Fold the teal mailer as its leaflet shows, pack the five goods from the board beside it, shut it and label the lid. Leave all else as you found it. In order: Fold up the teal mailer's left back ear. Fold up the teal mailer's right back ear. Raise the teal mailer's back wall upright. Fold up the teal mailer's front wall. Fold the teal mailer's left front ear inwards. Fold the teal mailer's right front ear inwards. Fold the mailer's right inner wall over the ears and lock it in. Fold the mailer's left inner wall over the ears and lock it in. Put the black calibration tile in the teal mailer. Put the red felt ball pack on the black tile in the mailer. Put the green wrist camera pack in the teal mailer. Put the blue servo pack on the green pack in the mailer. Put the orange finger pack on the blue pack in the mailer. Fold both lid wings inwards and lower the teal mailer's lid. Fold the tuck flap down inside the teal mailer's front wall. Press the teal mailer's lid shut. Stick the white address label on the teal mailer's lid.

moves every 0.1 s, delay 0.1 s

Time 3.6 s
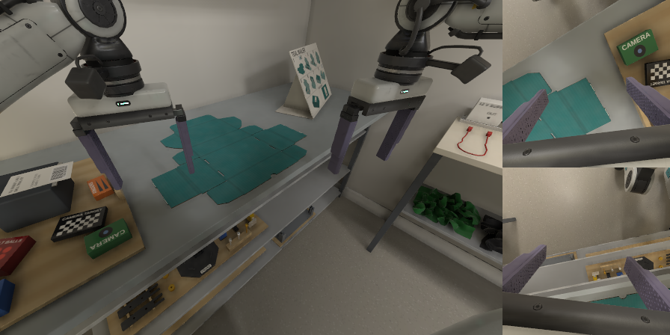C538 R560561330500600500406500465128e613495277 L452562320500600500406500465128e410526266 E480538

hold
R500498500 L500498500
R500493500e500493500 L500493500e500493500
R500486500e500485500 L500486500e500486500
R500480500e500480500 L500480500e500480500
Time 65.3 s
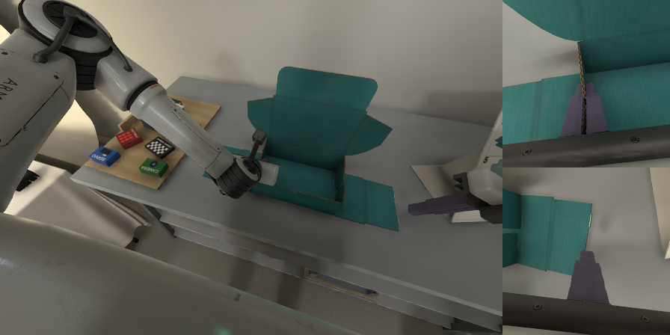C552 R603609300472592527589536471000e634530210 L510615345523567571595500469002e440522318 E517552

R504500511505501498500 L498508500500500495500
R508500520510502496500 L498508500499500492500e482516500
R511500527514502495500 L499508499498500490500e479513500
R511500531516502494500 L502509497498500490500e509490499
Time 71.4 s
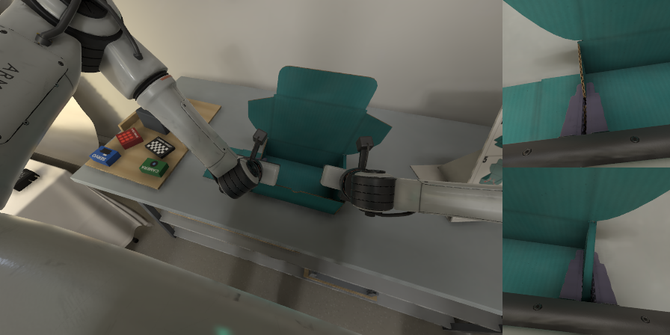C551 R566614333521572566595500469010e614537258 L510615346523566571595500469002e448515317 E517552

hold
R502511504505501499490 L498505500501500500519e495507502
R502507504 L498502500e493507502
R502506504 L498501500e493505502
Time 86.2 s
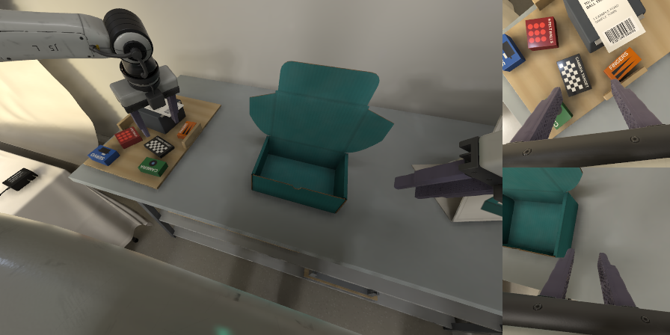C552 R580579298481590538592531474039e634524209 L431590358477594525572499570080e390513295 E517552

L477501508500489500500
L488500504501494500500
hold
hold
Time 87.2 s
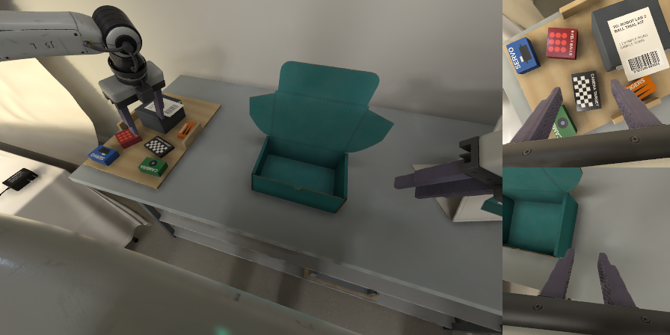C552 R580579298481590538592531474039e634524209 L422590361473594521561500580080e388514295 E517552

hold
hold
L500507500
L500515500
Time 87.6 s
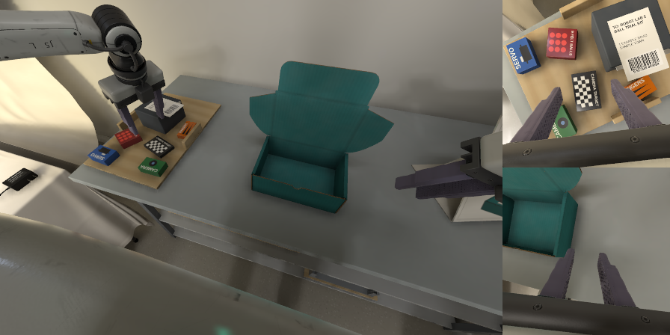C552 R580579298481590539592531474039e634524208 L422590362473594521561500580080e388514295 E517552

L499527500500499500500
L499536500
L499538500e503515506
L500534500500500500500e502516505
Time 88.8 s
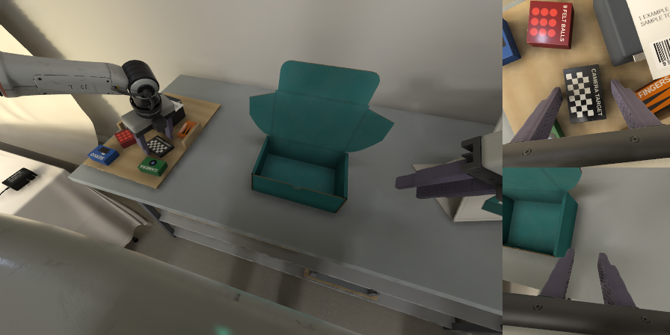C552 R580579298481590538592531474039e634524208 L422612361473594520560500580080e390522298 E517552

hold
hold
hold
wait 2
L499493500500500500490
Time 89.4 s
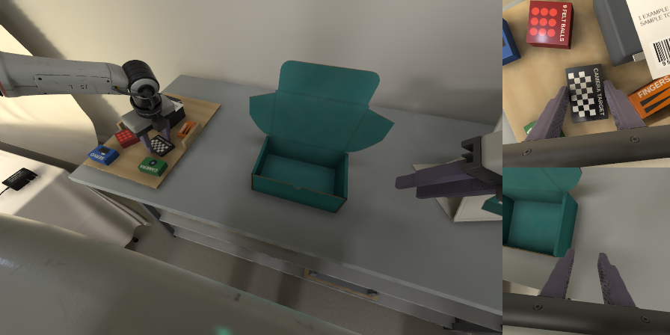C552 R580579298481590539592531474039e634524208 L422612361473594520560500580057e390522298 E517552

L500485500
L501472500
L500462499
L502457499
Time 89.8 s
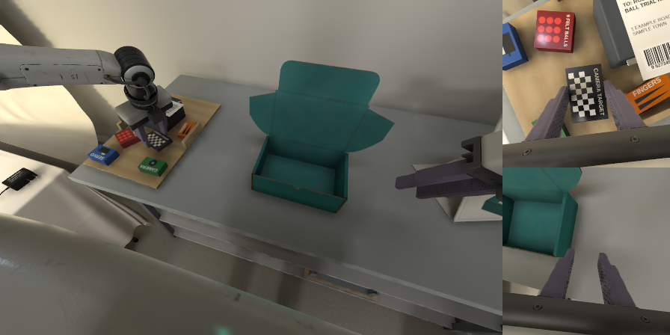C552 R580579298481590538592531474039e634524208 L422603361473594521560500580057e389520297 E517552

L506459498500502501500
L521472493500510501500
L538487487500519500500
L546497484500524500500e507493505
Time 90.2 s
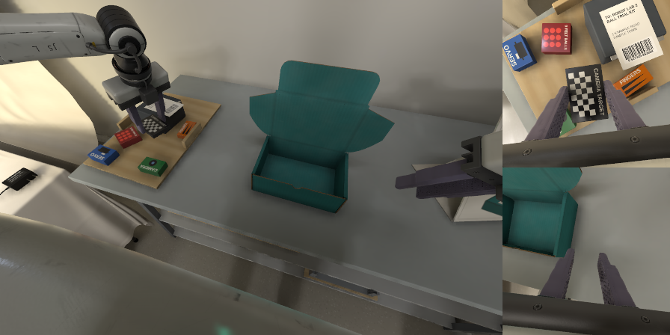C552 R580579298481590538592531474039e634524208 L429589359475594523568500573057e388516295 E517552

L550499483499525500500e510493508
L551500482499525500500e513494510
L550501482500525499500e515494510
L550500483500525499500
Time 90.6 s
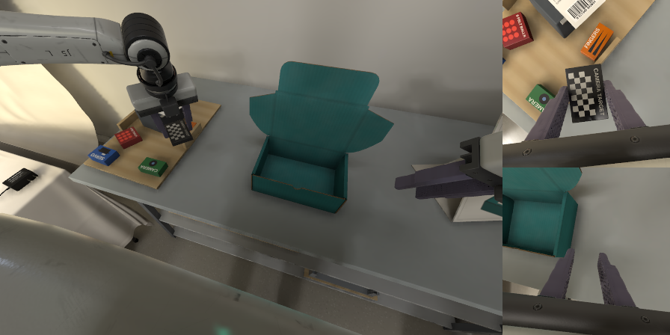C552 R580579298481590538592531474039e634524208 L450589351485594531590501543057e393513298 E517552

L551500483499525499500
L551501484499525500500
L551501485500524500500
L551501485500522499500e526493513
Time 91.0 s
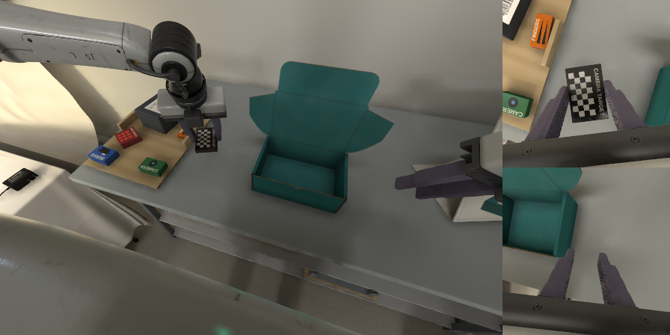C552 R580579298481590538592530474039e634524208 L472589344497594534600501507057e401511304 E517552

L551501486500518499500
L551500487500512499500
L552501488500507500500
L552502489500505500500
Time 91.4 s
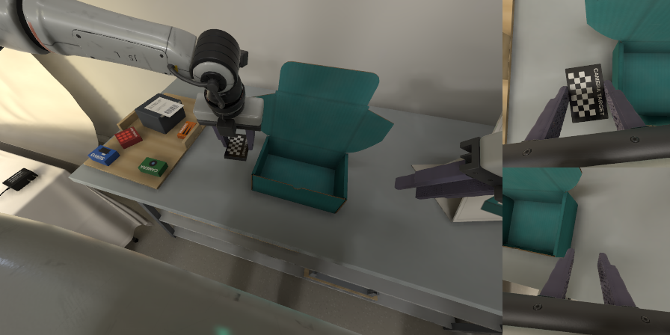C552 R580579298481590538592530474039e634524209 L495589338505594534599500483057e416509310 E517552

L552502489500505499500e547498509
L551502489500504499500e547498505
L552501490500504499500e546502503
L552502490500505499500e547504500
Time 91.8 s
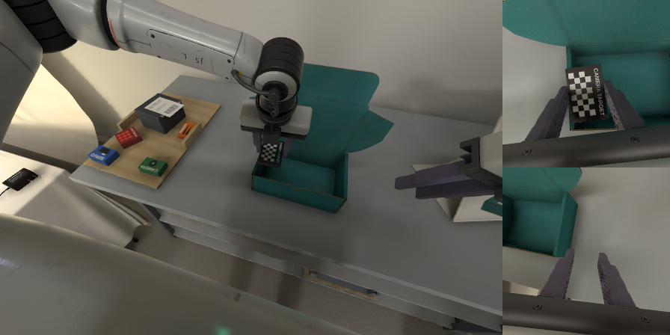C552 R580579298481590538592530474039e634523209 L518590333507594533597501477057e437508315 E517552

L552502491501505499500
L550502491501504499500
L546502492500504499500
L534501494500503499500
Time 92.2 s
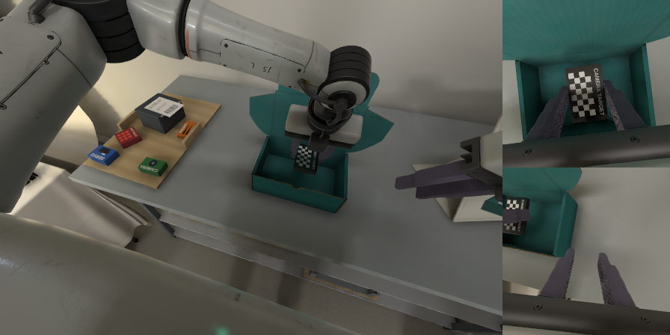C552 R580579298481590538592530474039e634524209 L540591329510594532596500470057e458510314 E517552

L521500496501502499500
L509500499
hold
hold
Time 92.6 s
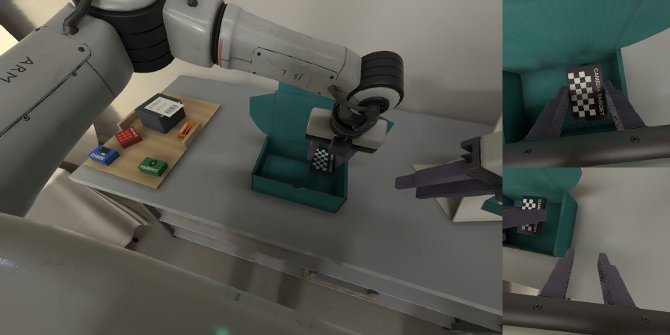C552 R580579298481590539592531474039e634524209 L548592328511594533595500468057e467512311 E517552

hold
L500499500
hold
L500499500
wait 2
L500506504
L501514508
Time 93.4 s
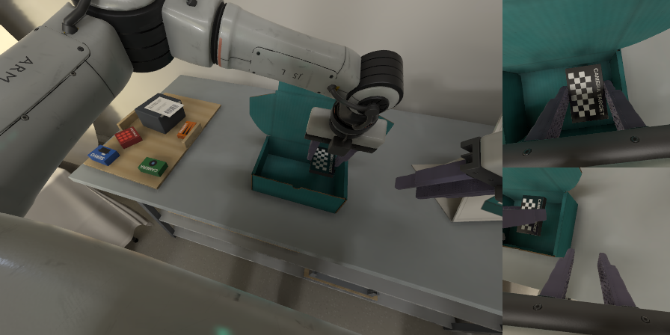C552 R580579298481590538592531474039e634524208 L548592328511594533595500468057e467512311 E517552

L502526507
L502535504500499500500
L501537502
L500534500
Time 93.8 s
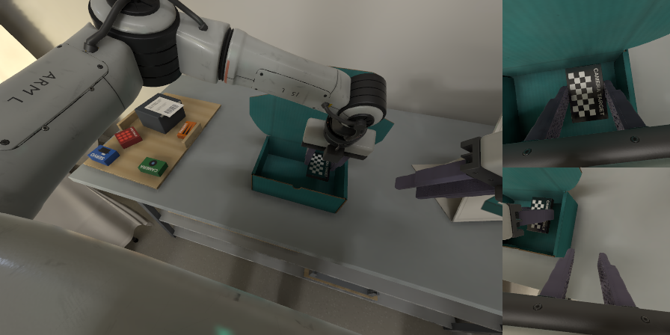C552 R580579298481590538592531474039e634524208 L548602330511594532595500469057e469518312 E517552

L500525500
L500516500500500500510
L500507500
hold
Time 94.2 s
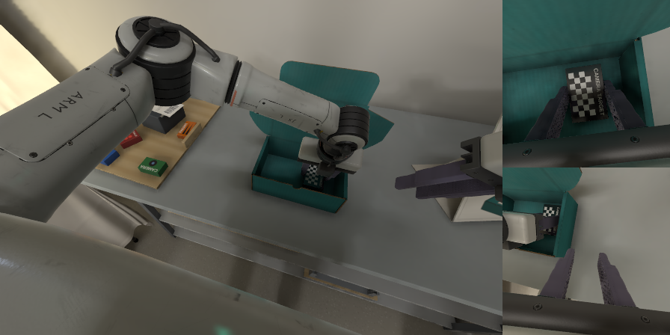C552 R580579298481590538592531474039e634524208 L549614331511594533595500469057e471525312 E517552

hold
hold
hold
L500492499
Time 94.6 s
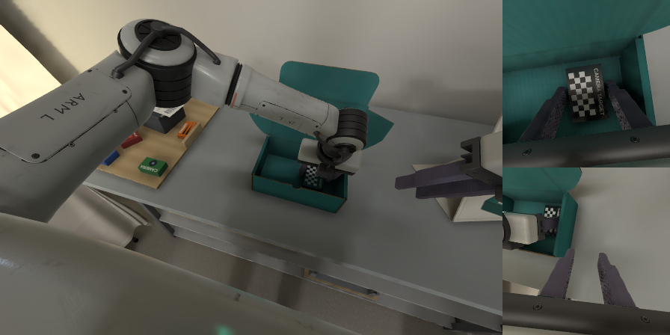C552 R580579298481590539592531474039e634524208 L548614331511594533595500469067e471525312 E517552

L499482497
L498468494e494479500
L496458492e492472499
L492455493
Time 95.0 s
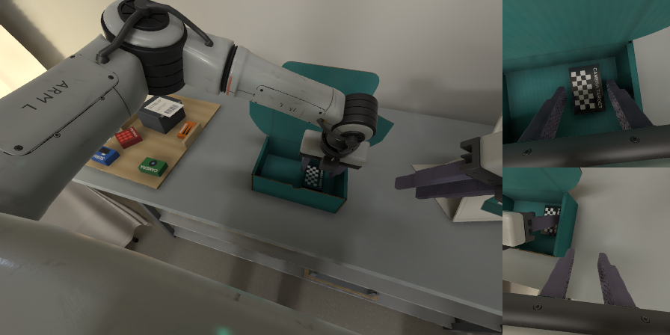C552 R580579298481590538592531474039e634524208 L548604329511594533595500469067e469521312 E517552

L485460496
L471473502500498500500
L458486507500497500500
L450494510500496500500
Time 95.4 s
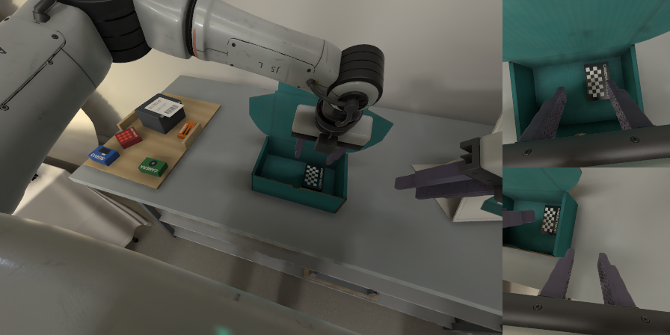C552 R580579298481590539592531474039e634524208 L538589328511594533596500470067e460510313 E517552

L447497511500496500500
L446499511500496501500e450494500
L445499511500496501500
L446499511501496501500
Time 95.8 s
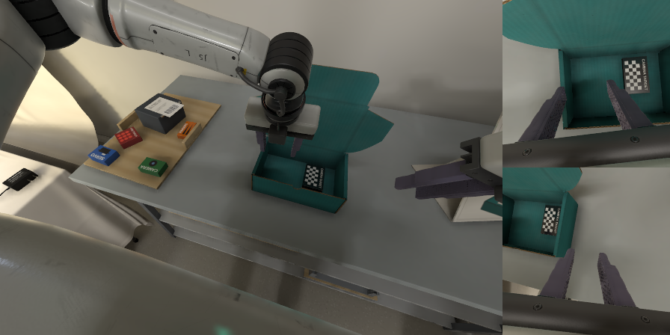C552 R580579298481590539592531474039e634524208 L515588333509593534597499476067e439507314 E517552

L446499512501496500500
L446499513500496500500
L447499514500495501504e453504484
L447500514500493501500e458502481
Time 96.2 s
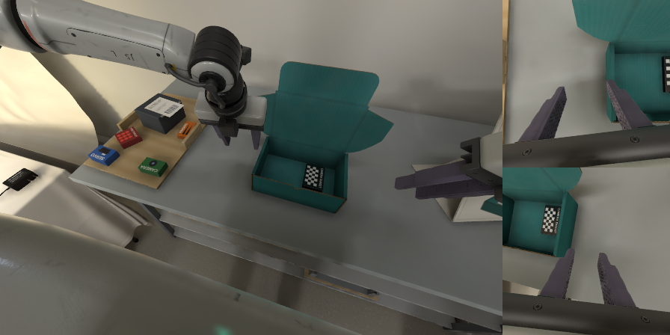C552 R580579298481590539592531474039e634524208 L492587338508593536598499481067e416509310 E517552

R500500500 L448500514500490501507
L447500515500487501500
L447501516499486501500
L448501518499485500500
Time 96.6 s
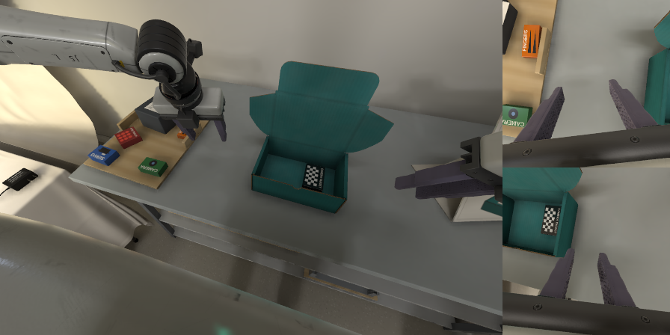C552 R580579298481590539592531474039e634524208 L469587345502593536600499497074e398511302 E517552

L448501518500485500505
L448502518500486501500e480507482
L448502518500486501503e483506483
L449502518500485500500e484509484
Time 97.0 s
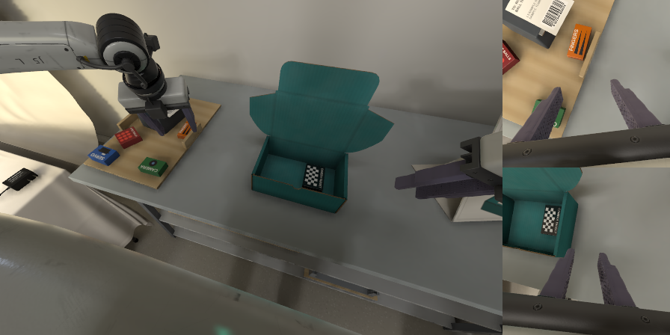C552 R580579298481590539592531474039e634524208 L446588353494593535598499519082e386516293 E517552

L448502518499485500500e487507486
L448502518499486501500
L449501518500486501505
L449501518500485500500
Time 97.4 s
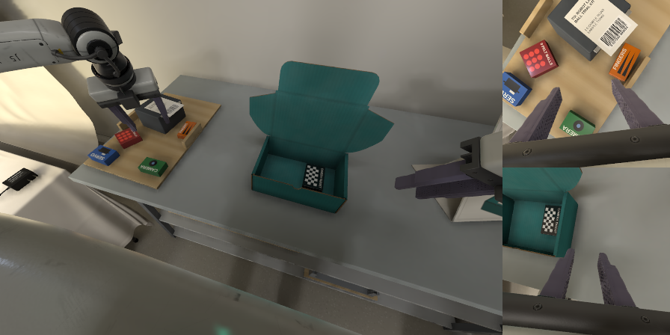C552 R580579298481590539592531474039e634524208 L423589361487594532592500540087e380519286 E517552

L448502518500485500500
L450502518500486501500
L454501517500488501500
L466500512500491501500
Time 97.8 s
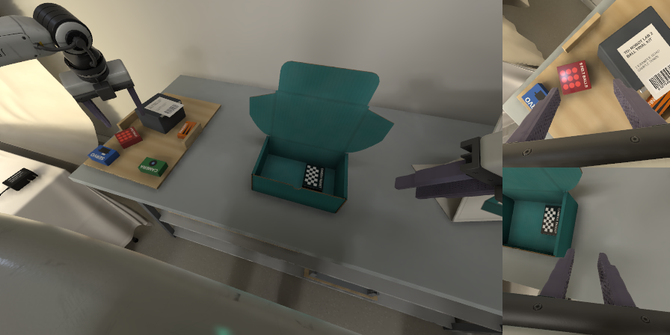C552 R580579298481590539592531474039e634524208 L401589368480594527581500559087e378522284 E517552

L479500507500494501500
L490500504
L497500502501499500500
hold
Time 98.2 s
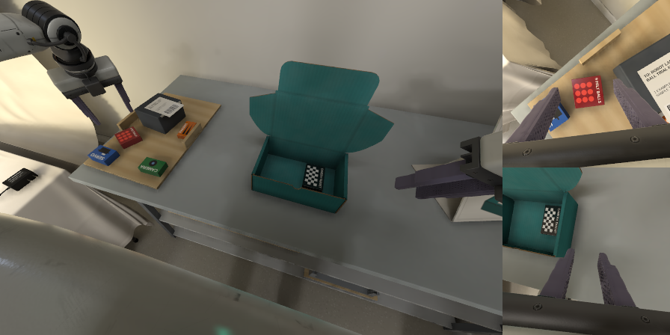C552 R580579298481590539592531474039e634524208 L393589371478594526576500565087e378522285 E517552

hold
L501507500
L501515500
L501527500e502501503
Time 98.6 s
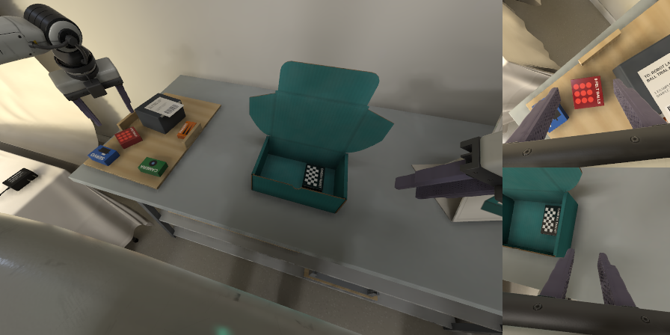C552 R580579298481590539592531474039e634524209 L393591371478594526576500565087e378522285 E517552

L502536500
L501538500
L500534500500500500500
L500524500
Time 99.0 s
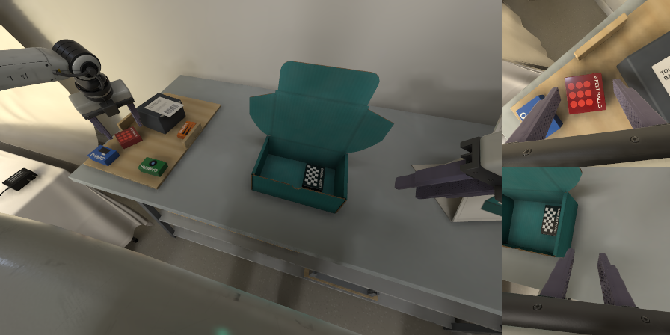C552 R580579298481590538592531474039e634524209 L393606371478594526576500565087e379524286 E517552

L501515500
L500507500
hold
hold
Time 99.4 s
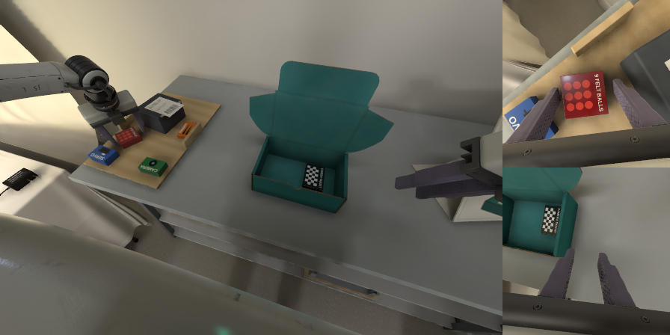C552 R580579298481590539592531474039e634524209 L393612371478594526576500565087e380525288 E517552

L500500500500500500471
hold
hold
hold
hold
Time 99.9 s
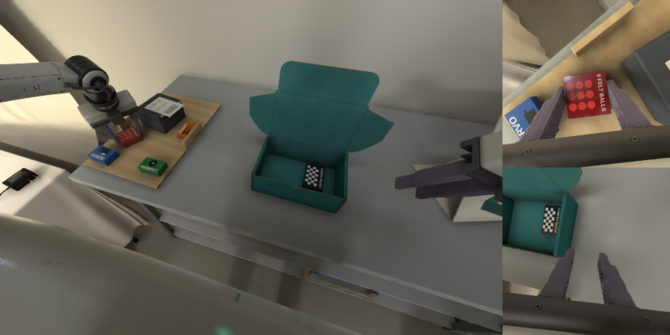C552 R580579298481590539592531474039e634524209 L393612371478594526576500565065e380526288 E517552

hold
L500499500500500500492
hold
hold
L500500500500500500504
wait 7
L500493500
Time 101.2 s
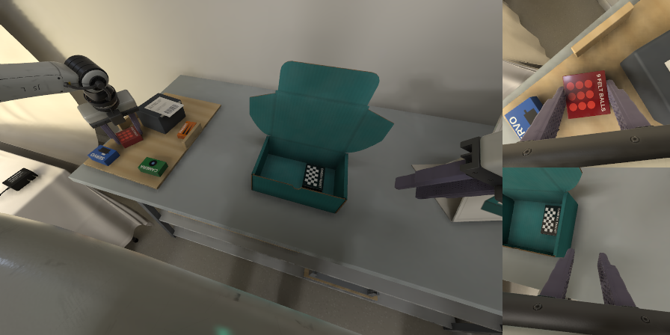C552 R580579298481590538592531474039e634524209 L393612371478594526576500565064e380525288 E517552

L500484500
L501471500
L501461499
L503456499
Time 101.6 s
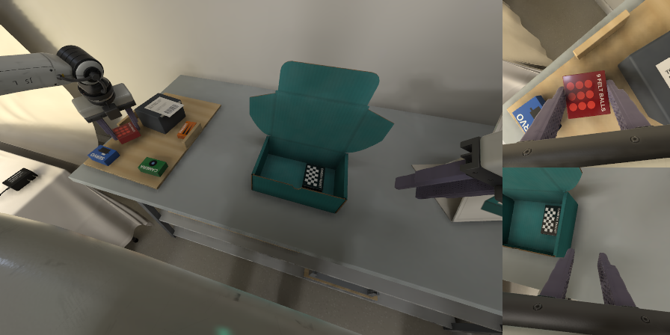C552 R580579298481590538592531474039e634524208 L393605371478594526576500565064e379524286 E517552

L508460497500501500500e499489497
L525475491500507500500
L541490485499512500500
L549498483499514501500
